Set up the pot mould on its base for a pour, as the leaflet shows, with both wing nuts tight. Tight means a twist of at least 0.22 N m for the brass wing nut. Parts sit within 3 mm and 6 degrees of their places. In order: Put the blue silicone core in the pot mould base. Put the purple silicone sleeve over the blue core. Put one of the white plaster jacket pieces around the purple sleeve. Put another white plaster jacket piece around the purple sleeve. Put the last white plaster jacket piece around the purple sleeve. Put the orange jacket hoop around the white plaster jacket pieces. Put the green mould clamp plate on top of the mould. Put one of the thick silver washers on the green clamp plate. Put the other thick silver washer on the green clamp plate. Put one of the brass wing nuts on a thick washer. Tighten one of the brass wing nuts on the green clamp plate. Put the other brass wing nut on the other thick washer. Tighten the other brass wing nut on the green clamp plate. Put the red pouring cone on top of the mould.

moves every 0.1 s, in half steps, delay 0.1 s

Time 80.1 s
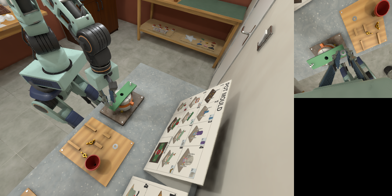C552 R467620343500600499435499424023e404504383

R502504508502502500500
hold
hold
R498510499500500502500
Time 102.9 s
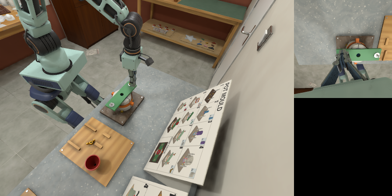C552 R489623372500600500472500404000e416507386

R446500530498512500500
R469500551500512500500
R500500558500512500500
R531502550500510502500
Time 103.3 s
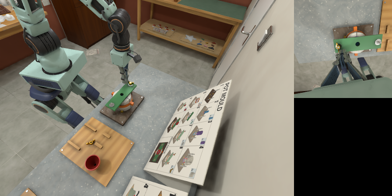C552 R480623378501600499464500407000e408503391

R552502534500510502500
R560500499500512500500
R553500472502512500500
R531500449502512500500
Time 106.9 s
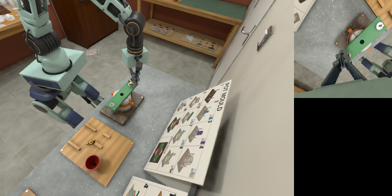C552 R493622375500600500412500452000e419508388

R475484515500502500532
R471492516
R475498515
R485500508
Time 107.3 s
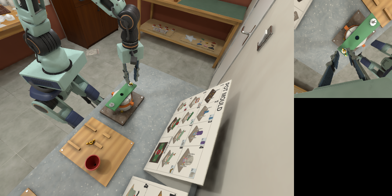C552 R488619378500600500412500453032e413505391

hold
hold
hold
R500512500500506500500
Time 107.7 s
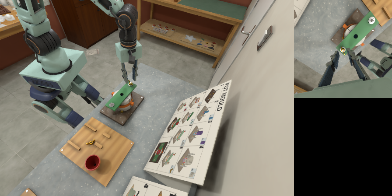C552 R487619378500600500412500453032e412504392

R500522500500510500500
R500528500500512500500
R500524500500512500468
R500516500500508500500
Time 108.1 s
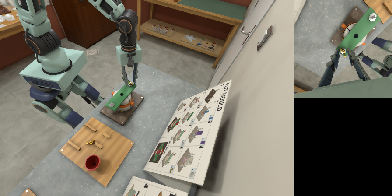C552 R487624378500600500409500459032e414505391

hold
R500502500
hold
hold
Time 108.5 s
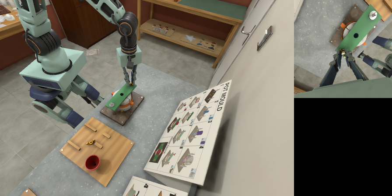C552 R487625378500600500408500462014e415506391

R500500500500540500500
R500500500500580500500
R500500500498594500500
R500500500498596500500
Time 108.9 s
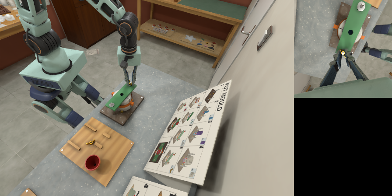C552 R487625378500600500400500499014e415506392

R500500500500594500500
R500500500500590498500
R500500500498574499500
R500500500500556500500
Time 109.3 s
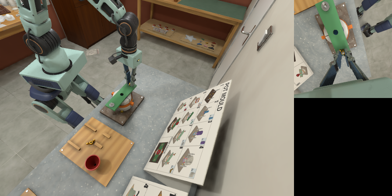C552 R487625378500600500418500557014e416506394

R500500500500542500500
R500500500500532500500
R500500500500518500500
hold
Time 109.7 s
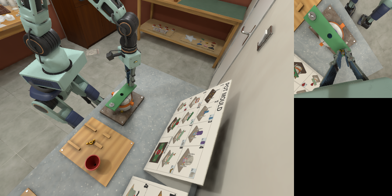C552 R487625378499600500442500581014e416506395

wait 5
R500500500500502500518
hold
hold
hold
hold
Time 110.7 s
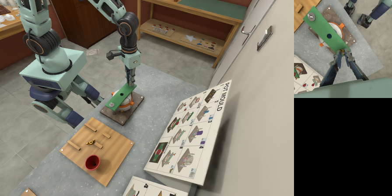C552 R487625378499600500443500582014e416506395

hold
hold
hold
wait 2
R500482500
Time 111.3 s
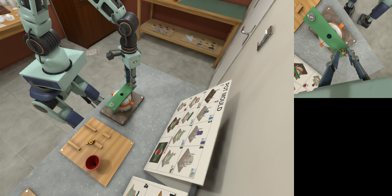C552 R487625378499600500443500582032e416506395

R499464496500498500500
R485466473500484500500
R470478446500468500504
R455488420500454500500
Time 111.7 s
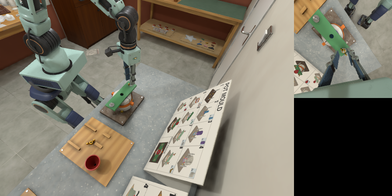C552 R486620378500600500441500581032e413504396

R447494404500442500507
R443500397500438502500
R444504399500438502504
R443508397500436500500
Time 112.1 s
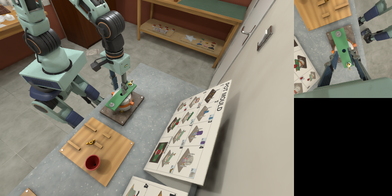C552 R476618359500600500416500554039e407503392

R441512397500436500504e493504463
R444518399498436500500e498508457
R444524399498436500500e503512454
R446530400498438500500e506516449
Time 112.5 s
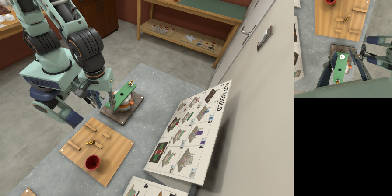C552 R463620337500600500400500510048e406504384

R447538404499442502500
R454552415498448500500
R462562429498456500500
R477556456498472500500
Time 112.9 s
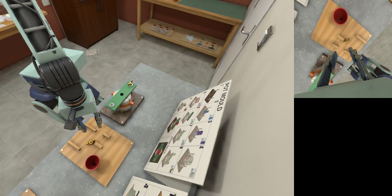C552 R450629313500600500408500461048e408509371

R489546482498486500500
R497526497
R500508498
hold
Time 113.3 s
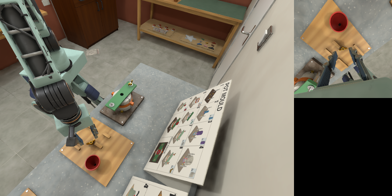C552 R447639307500600500414500448048e410513364

hold
R502514500
R502530500502500500500
R502538500
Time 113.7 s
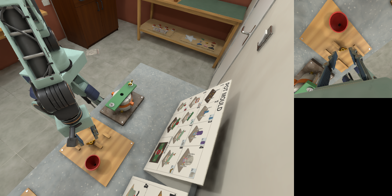C552 R447641307500600499414500449048e410513363

R500532500500500500486
R500520500
R500508500
hold
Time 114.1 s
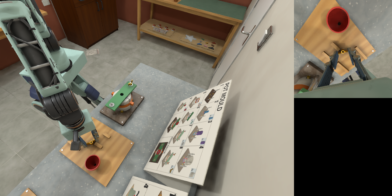C552 R447647307500600500414500449039e412516360

hold
R500484500500500500492
R503458503500498500500
R508426515500488500500
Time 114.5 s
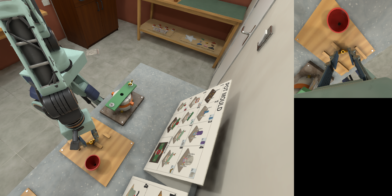C552 R447644307500600500414500448039e412515360

R516406529500478500504
R525404551500462500500
R536416569502448500500
R544434586502436501500
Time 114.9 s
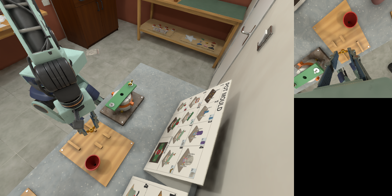C552 R451625316501600499428500431039e406508372

R551450595502430501500
R552468600502426500500
R549486595502428500500
R536504571502446500500
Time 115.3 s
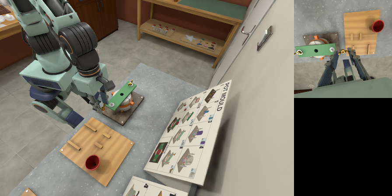C552 R462615336501600500473500404039e402503384

R526514545502466500500
R514510521502484500500
hold
R500500500
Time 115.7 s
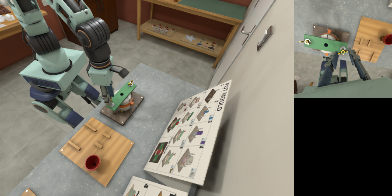C552 R467617345500600500495500400039e402503386

R500500498500500500500
R500502500
R500504500498500500500
R502508500496500499500
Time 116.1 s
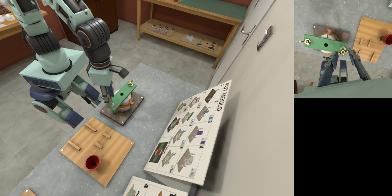C552 R467617345500600500495500400039e403503386

R502508500494500500500
R500508500
R500508500
R500510500
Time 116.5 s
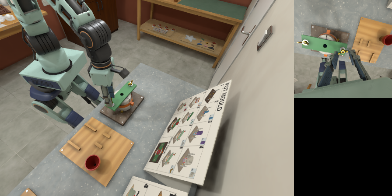C552 R467619345500600497495497400039e403503386

R500510500
R500510500
R500510500
R500510500
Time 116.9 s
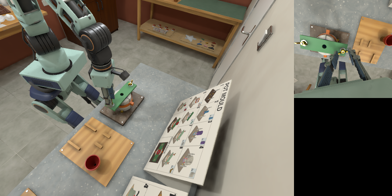C552 R467621345500600497495497400039e404503385

hold
R500500500
hold
hold
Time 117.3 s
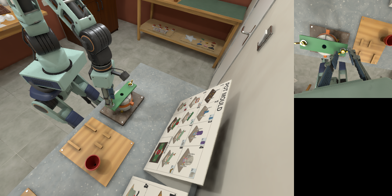C552 R467622345500600497495497400039e404504385

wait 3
R500500500500520500500
R500502500500556500500
R500502500500584498500
R500504500499592496500
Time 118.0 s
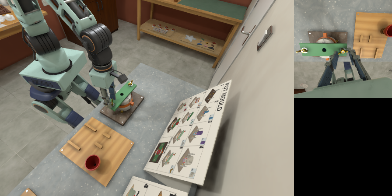C552 R467622345500600497468497405039e404504385

R500504500499592496500
R500504500501592496500
R500502500501592496500
R500502500501592496500
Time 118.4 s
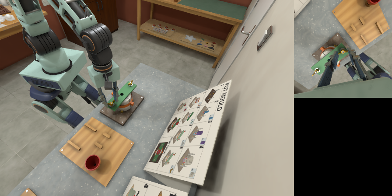C552 R467622345500600497414498448039e405504387

R500502500501592496500
R500502500501572496500
R500502500500534498500
hold
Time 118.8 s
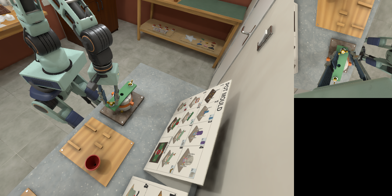C552 R467622345499600497400499500039e406504388

hold
R500502500500500498511
hold
hold
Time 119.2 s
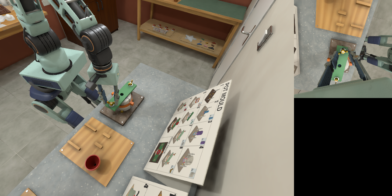C552 R467622345500600497400500505039e406503388

hold
hold
R500492498
R500484502500500500460
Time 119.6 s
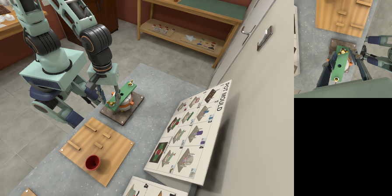C552 R467622345500600497400500505050e406503388

R501484512500500500460
R502488526502500500460
R502496532504500501460
R501502531506500500470
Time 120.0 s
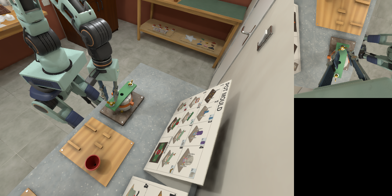C552 R467619348501600498400501505023e404503390

R501502518
hold
R500500500
hold
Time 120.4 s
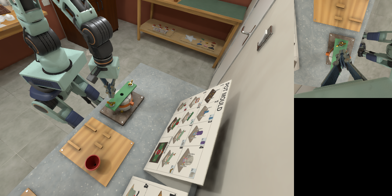C552 R467619352500600500400500505000e404502391

R502502500
R504512499
R511522495500498500500
R528518481500496500500
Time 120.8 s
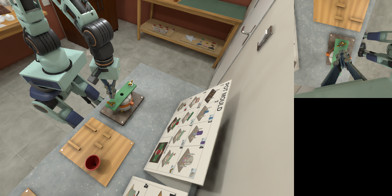C552 R468621351500600500400500505000e404503390

R540508463500494500500
R522504449500494500500
R496502441500494500500
R467500451500494500500
